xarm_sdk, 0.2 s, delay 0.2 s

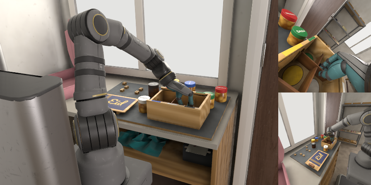R 427 -121 53, 0 -8 -100, -12 -99 8, 0, tips 12 32 105, 20 44 106, 5 45 106. Base. Camera -398 -376 500, 81 43 -40, 45 -89 -6
arm.set_servo_cartesian([426.8, -121.1, 53.2, 175.6, -0.4, -6.9])
arm.set_gripper_position(0)
arm.move_thumb(11.7, 32.2, 104.6)
arm.move_index(19.9, 43.7, 105.7)
arm.move_middle(5.1, 45.1, 106.0)
base.move(0.0, 0.0, 0.0)

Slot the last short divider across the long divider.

arm.set_servo_cartesian([427.7, -121.2, 71.4, 175.6, -0.4, -6.4])
arm.set_gripper_position(74)
arm.move_thumb(11.5, 27.8, 104.8)
arm.move_index(20.0, 48.2, 105.7)
arm.move_middle(5.1, 48.3, 106.1)
